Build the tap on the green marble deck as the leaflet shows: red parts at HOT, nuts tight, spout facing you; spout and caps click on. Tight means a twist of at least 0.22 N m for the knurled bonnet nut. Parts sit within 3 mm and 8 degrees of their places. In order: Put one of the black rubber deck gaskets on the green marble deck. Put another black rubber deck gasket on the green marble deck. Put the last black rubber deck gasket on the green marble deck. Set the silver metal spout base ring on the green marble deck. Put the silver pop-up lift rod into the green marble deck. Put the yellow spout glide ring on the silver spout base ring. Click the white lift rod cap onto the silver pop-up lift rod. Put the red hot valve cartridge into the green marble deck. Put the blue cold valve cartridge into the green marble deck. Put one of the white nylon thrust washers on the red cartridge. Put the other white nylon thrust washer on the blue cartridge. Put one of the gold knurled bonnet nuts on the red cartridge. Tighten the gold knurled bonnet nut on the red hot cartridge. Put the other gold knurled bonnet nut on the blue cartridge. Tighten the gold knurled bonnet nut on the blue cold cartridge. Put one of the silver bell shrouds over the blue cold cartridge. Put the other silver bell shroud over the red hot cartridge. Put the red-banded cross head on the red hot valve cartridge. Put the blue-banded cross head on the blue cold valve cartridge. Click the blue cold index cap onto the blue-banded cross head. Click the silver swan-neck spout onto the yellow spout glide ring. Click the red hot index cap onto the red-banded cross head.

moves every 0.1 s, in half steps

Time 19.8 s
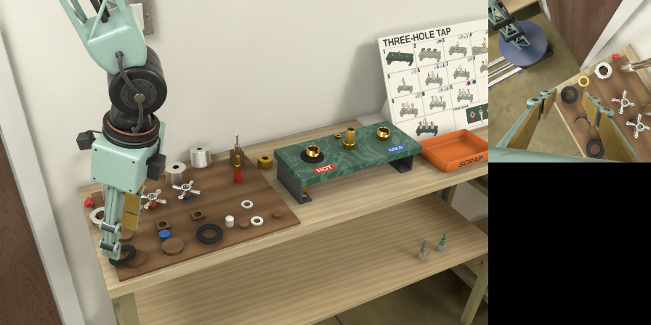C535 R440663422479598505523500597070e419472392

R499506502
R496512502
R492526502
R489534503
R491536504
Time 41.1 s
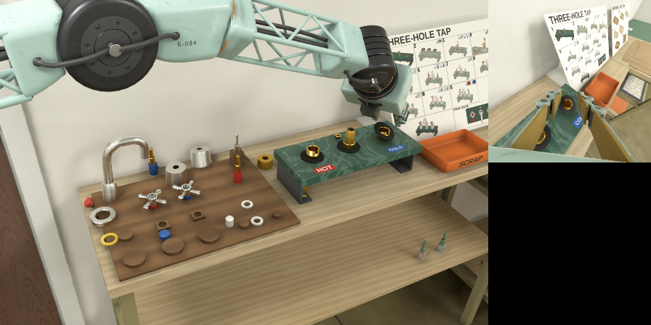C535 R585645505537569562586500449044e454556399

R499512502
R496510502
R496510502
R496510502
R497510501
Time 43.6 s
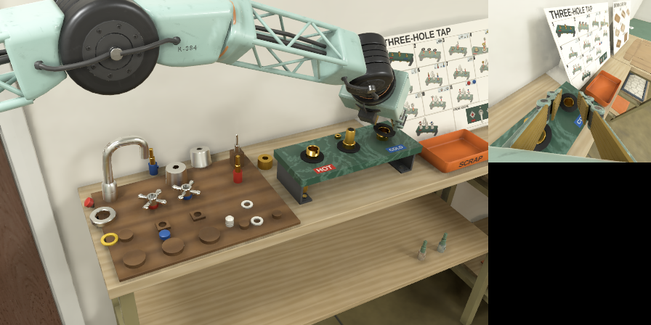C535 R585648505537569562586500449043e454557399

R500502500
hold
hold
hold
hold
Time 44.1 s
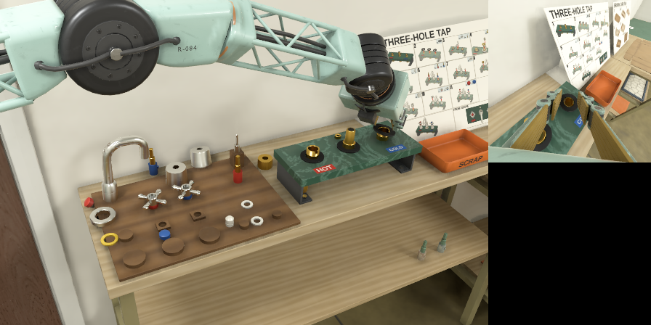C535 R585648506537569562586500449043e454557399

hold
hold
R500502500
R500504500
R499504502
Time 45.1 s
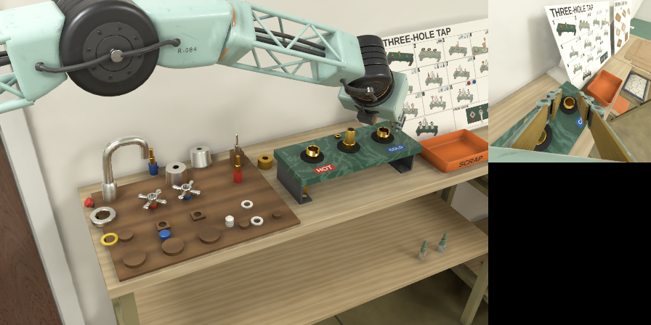C535 R585649506537569562586500449043e453557399

hold
R499502502
hold
hold
hold
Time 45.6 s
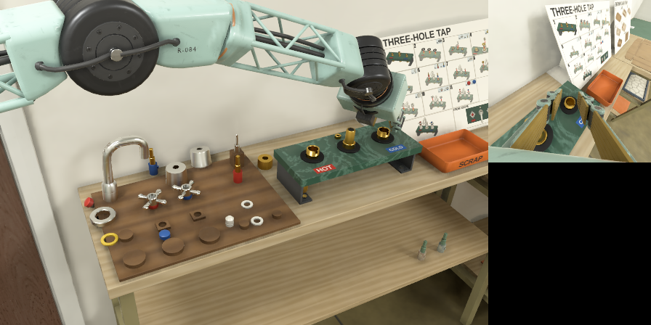C535 R584650506537569562586500449043e453557400

R499494495
R495490488
R486484476504496498500
R480486463506492497500
R477488452509490496500
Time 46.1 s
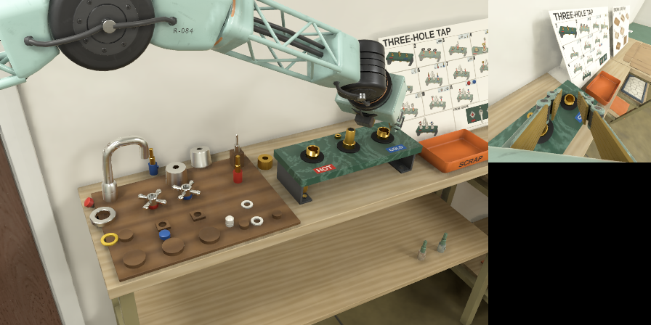C535 R582647501538566565587499450043e453546396

R477494449511488497500
R476500446514484496500
R473502443516480496540
R471502432520478493540
R467506425525474494540
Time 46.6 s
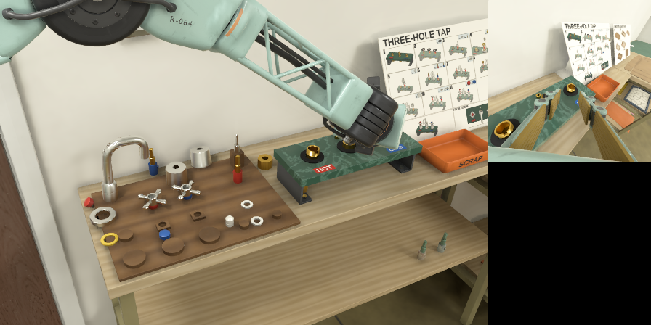C535 R576646488534556576592499460050e457534383

R466510420527472493540
R469518419528472496540
R468530423528472496540
R471544432527474497540
R473562440526476499540
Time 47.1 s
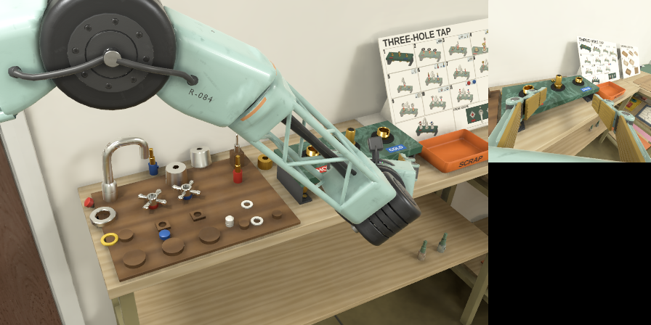C535 R567653466518534592598499481128e466546364

R478570447524478498540
R481578454522480499534
R480574463521484500500
R484564476516488500500
R487552490512492500500
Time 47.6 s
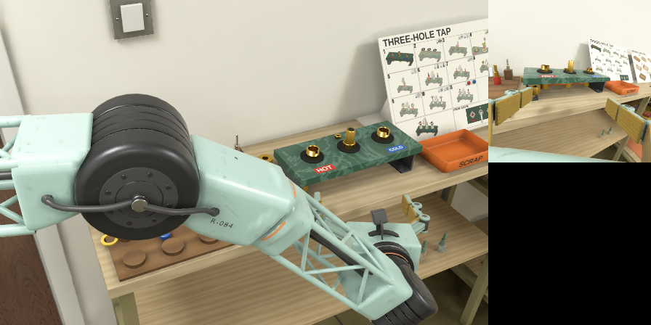C535 R562671454504519598600500496176e471578354

R493534500507496500500
R498520503
R501508503
hold
hold
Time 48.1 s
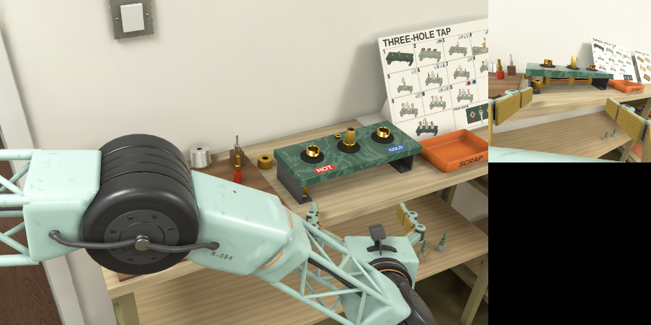C535 R562676455502516599600500498176e470587354

hold
R500500493
R495498485
R481492477497496501500
R464488474493492500500
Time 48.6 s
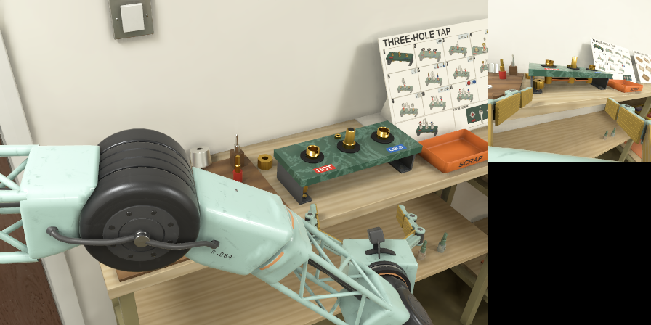C535 R561675453502516599600500498176e471584352

R441482477487488499500
R418478486481484501500
R401476495477480500500
R393476500474476501500
R391476501472472500500
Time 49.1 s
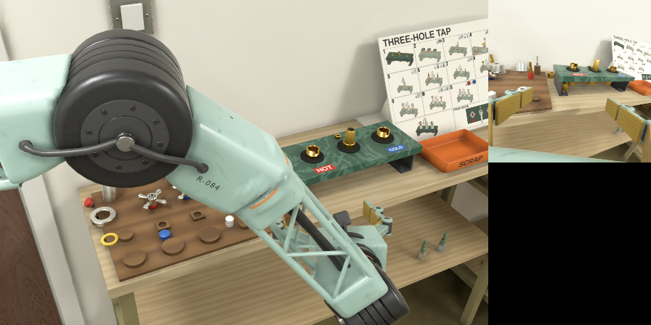C535 R538670448493530595600499508176e470554353

R389476500473472498460
R391480501473472498460
R390484502473472498460
R388488501473472498500
R386490500474474496500
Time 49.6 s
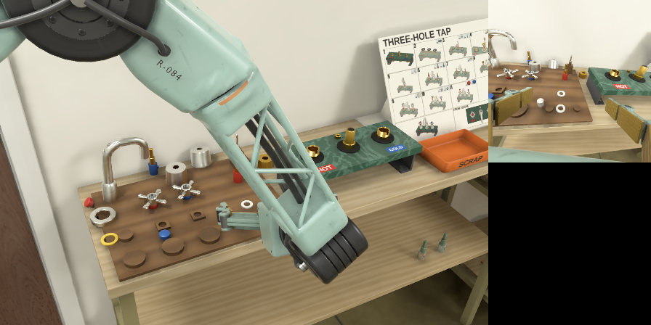C535 R509665448478550584597498526176e462526360

R388492501475474495500
R388492501475474495460
R388492501474474494460
R389490500474476494460
R389492500475476492460
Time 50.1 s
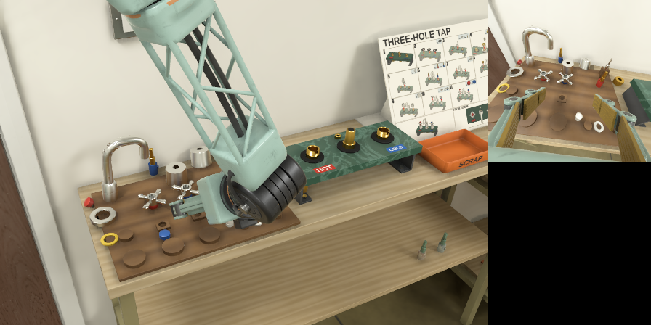C535 R482664448470565569591498542124e450504371

R389492500476476493460
R388492501477476491466
R388492501476476490500
R388492501477476489500
R391492501477478489500
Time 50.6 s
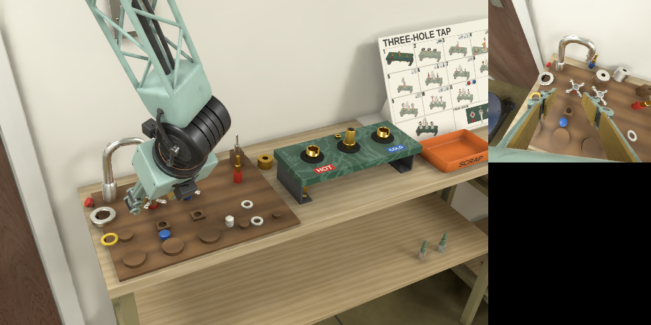C535 R449662447467581548581498559069e434485384

R395496501478480490500
R403500503483480490500
R423508506486484492500
R445514507489490496500
R470516508
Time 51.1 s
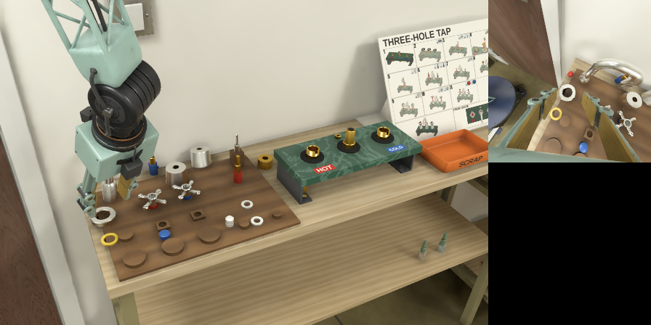C535 R427663448470590533572499569069e419476397

R485514505497496501500
R496508502
hold
hold
hold
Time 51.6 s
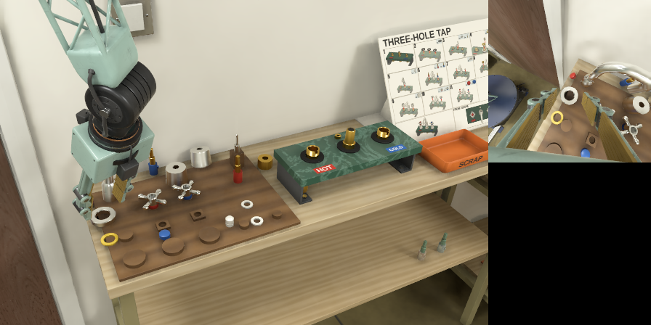C535 R425664448470590531571500570069e418477399

R498506503
R495514504
R493526508
R491532511
R491530511
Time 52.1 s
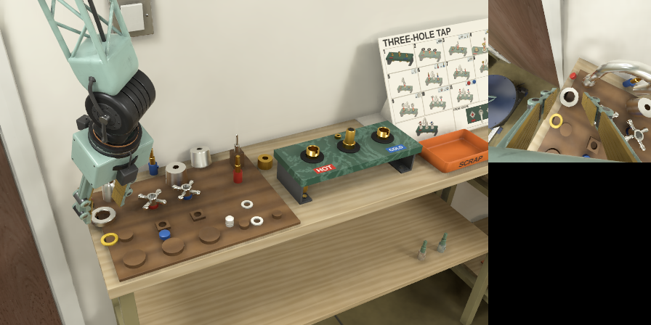C535 R424668450469590531571500570069e420481402

R490522508500500500500
R495512504
R498508503
hold
hold
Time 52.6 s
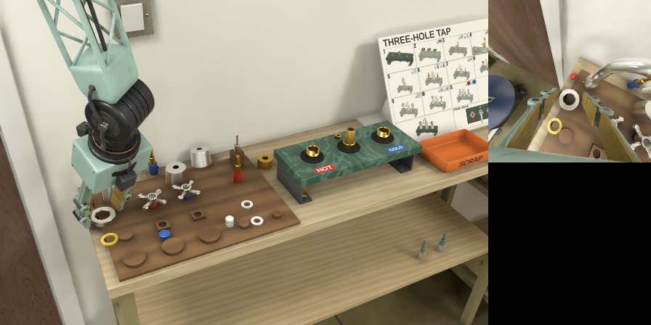C535 R423673451469590531571500570069e420484404

hold
R500500500500500500474
hold
hold
hold
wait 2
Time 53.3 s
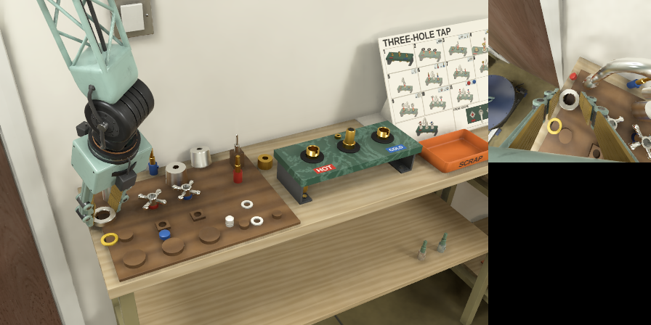C535 R423673451469590531571500570054e420484404

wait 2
R500492500
R503484502
R516470505500504500500
R533460510500508500500
R557450517499514502500
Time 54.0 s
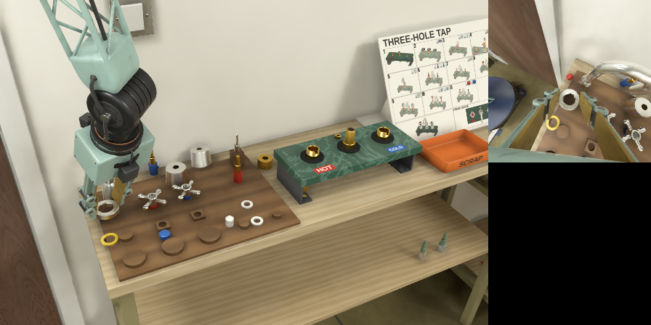C535 R426667453470590532573500568054e419480402

R576450524500518500500
R590458528502522501500
R597466532503524499500
R601474534503524499500
R603478535502524497500
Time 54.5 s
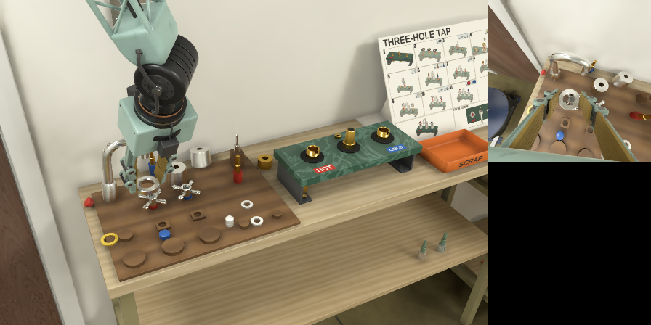C535 R450657460475590536585502553054e421479396

R604480533502526497500
R603482535502526497500
R604482536503526495500
R605482534503526495500
R604482533503526495500
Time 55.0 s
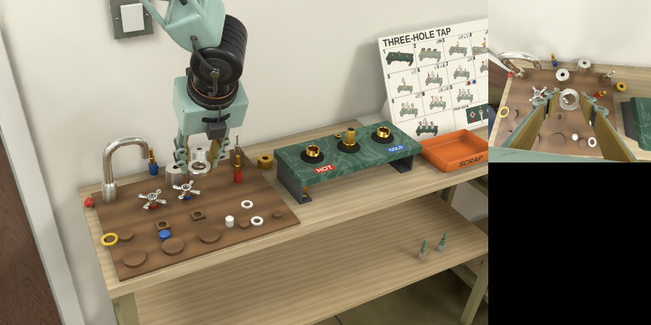C535 R478652469484590540594502533054e427485395

R603482535503524495500
R603482535502524497500
R604482536502526497500
R604484536505526496500
R604482536506526494500
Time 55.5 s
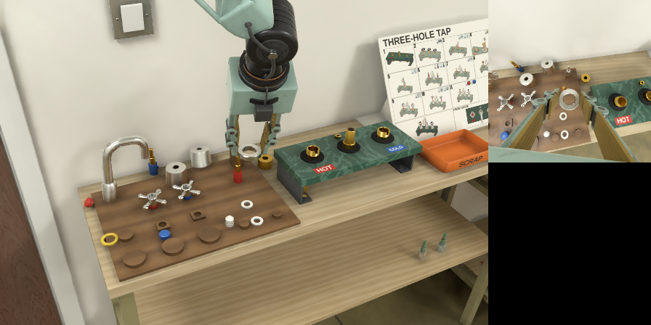C535 R505647478493591542599503512054e434495396

R604482536504526493500
R604482536503526495500
R604482536503526495500
R604484536503524495500
R603484537503524495500
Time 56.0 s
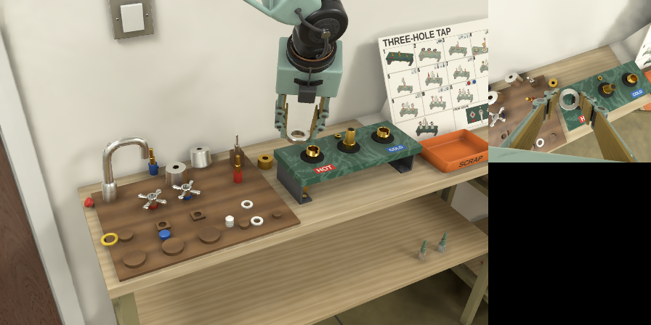C535 R533642486502591542599502489054e441510398

R603482537506526494500
R598482534506524494500
R590486532504522493500
R575496530504518493500
R559504526506514494500
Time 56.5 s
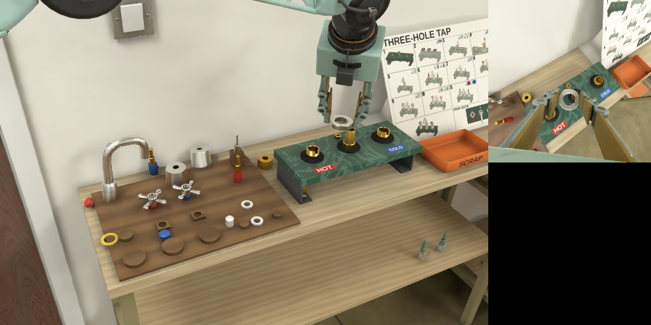C535 R557638494511591540595501470054e448536402

R538508518505510496500
R517512510
R506508506
hold
hold
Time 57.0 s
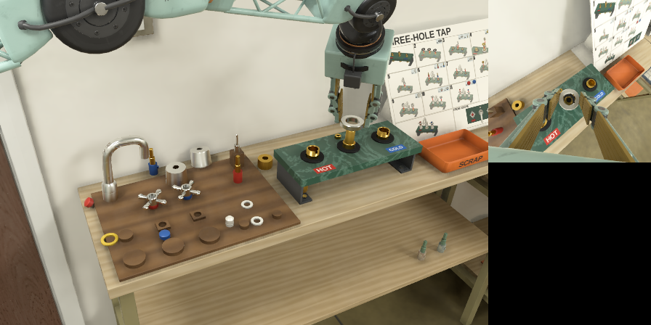C535 R563640496515590541594500466054e450544403

hold
R500500500500502500500
R500502500500506500500
R499502502500510500500
R497504501500512500500
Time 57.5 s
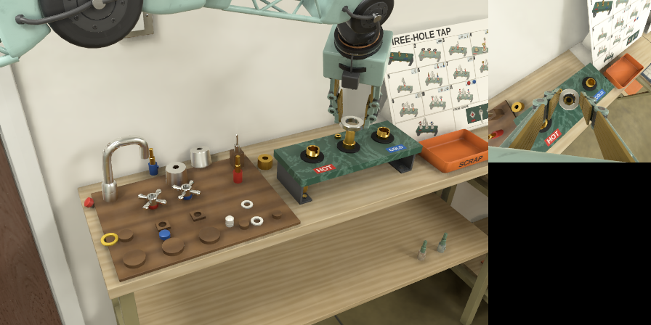C535 R563640496516590541593501463054e449542403

R500508500498508499500
R501514498498504499500
R500520500
R500522500
R500526500
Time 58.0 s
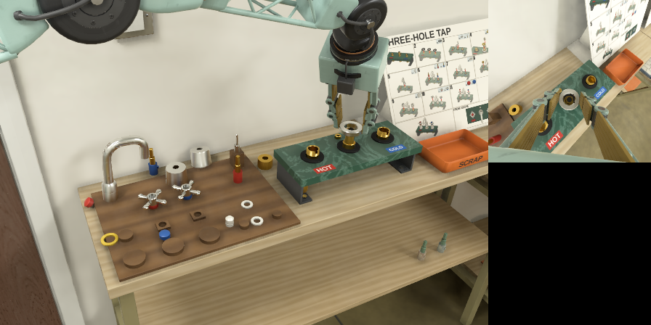C535 R563644497518590539591500458054e448542404

R500534500
R500530500
R500522500501502498500
R500512500
R498508499
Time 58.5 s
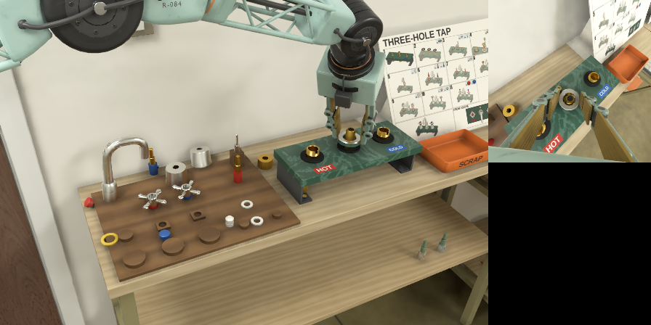C535 R563651497519590540591500457054e449545404

hold
R500500500
hold
hold
R500504500
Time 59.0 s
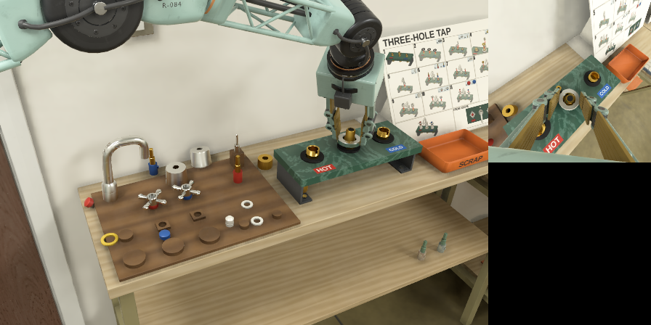C535 R562652497519590540590500457054e449545404

R500508500
R500510500
R500508500
R500506500
R500506500
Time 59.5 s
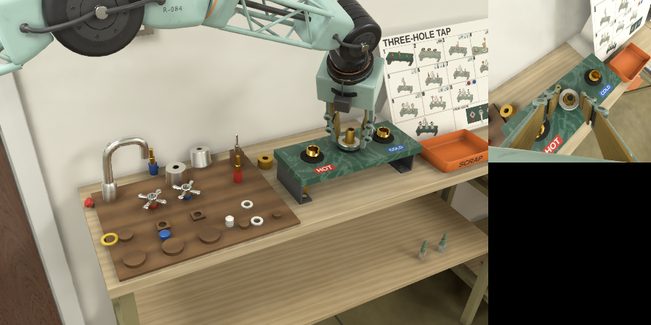C535 R563654496519590540590500457054e449546404

hold
hold
R500502500500500500511
hold
hold
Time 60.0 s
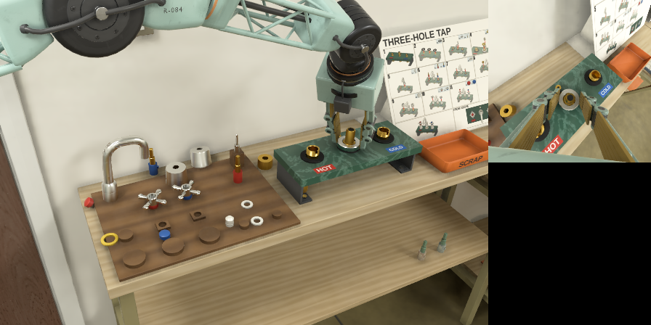C535 R563654496519590540590500457057e449547404

hold
hold
hold
R498496499
R498488496
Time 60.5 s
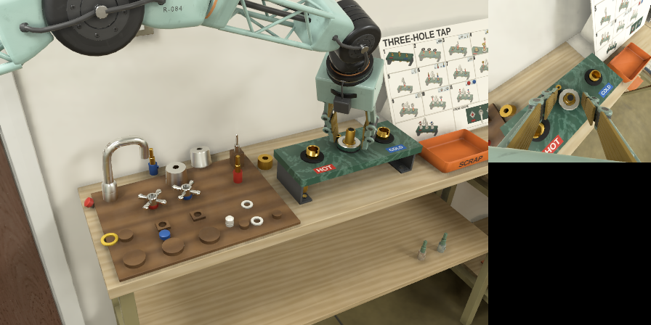C535 R562654496519590540590500457065e449546404

R492474490499494502500
R481456484496486502500
R468438479494476503500
R456420476491464504500
R447416476486454504500
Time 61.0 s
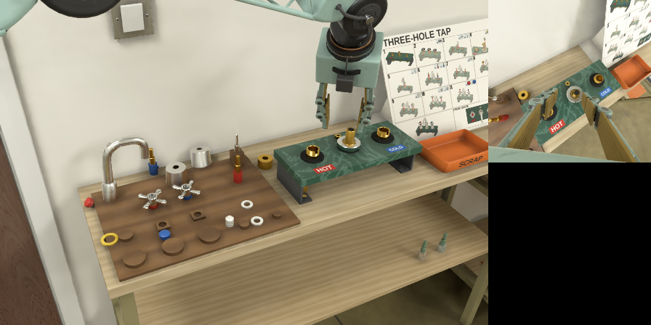C535 R555639491510592539597498477065e448533401

R441420477484448504500
R438430482484444504460
R442452489484444504460
R444472493482444503460
R445490495483442502465
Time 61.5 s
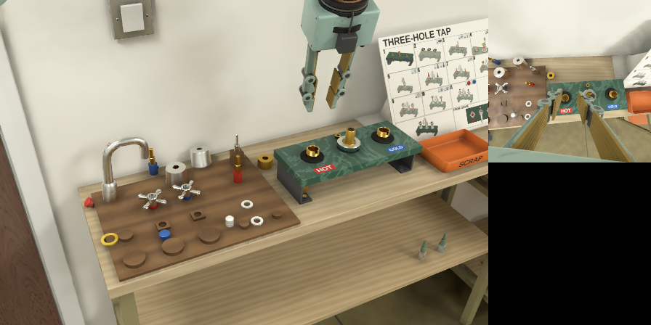C535 R540624488495596527596497527034e445527403

R444500500484442500500
R444500500483442497500
R446500501484442495500
R449502500485442494500
R447500499486442492500
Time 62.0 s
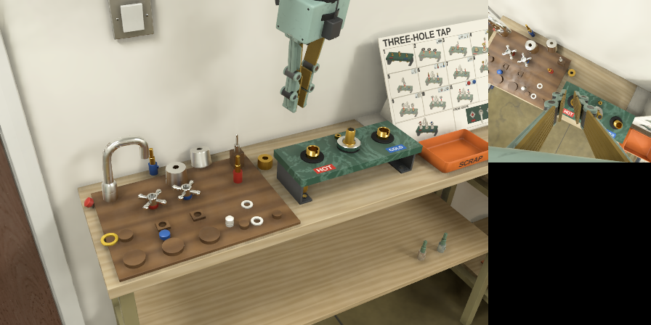C535 R526625488491599511568498573020e439525411

R446500501487444490500
R448500502491444488500
R451500501491444488500
R451496501492444486500
R451498501495444485500
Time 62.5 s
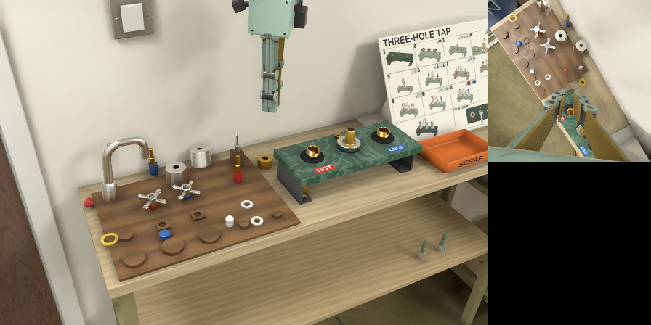C535 R514625488499600502527498596020e427506415

R447496499496444486500
R449496500497446485500
R451498501499446486500
R451498501501444487500
R458502501503444488500
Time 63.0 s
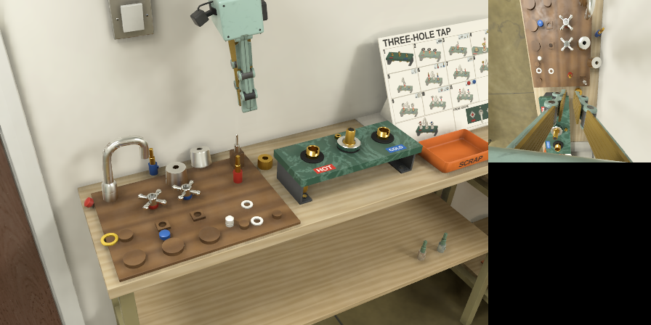C535 R500625488513599506469499595020e413485414

R463508504504446489500
R474516508506446490500
R487524511508444491500
R494528510510446492500
R498528511511452493500
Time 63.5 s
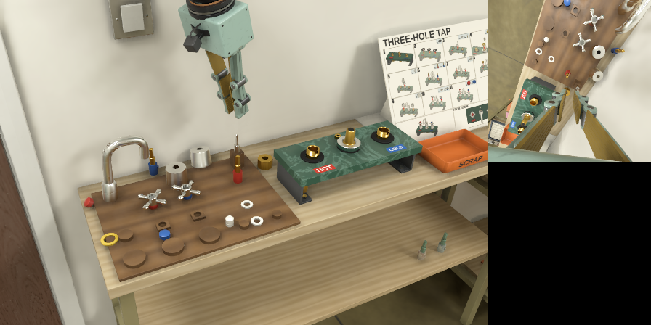C535 R494631490518596520426500567020e409478411

R498526511510456494500
R501524510509458496500
R502524508511460497500
R502526508513460498500
R500528512513460498500
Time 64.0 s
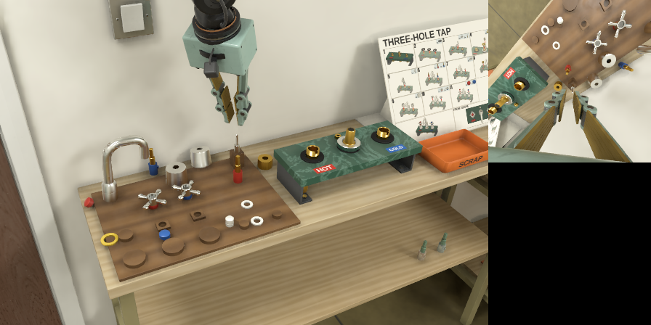C535 R494638493512594533406499534020e415481408

R502530513513462498500
R502530513512466500500
R501532514511472502500
R501530514508482502500
R501522510504492500500
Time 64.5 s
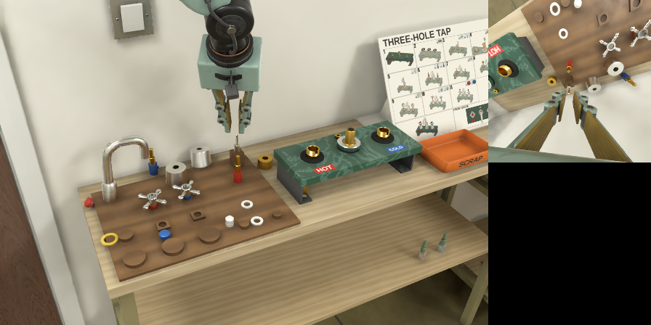C535 R494646496503591541400499509020e422489407

R501512505
hold
hold
R501506503500500500500
R502514508498500499500
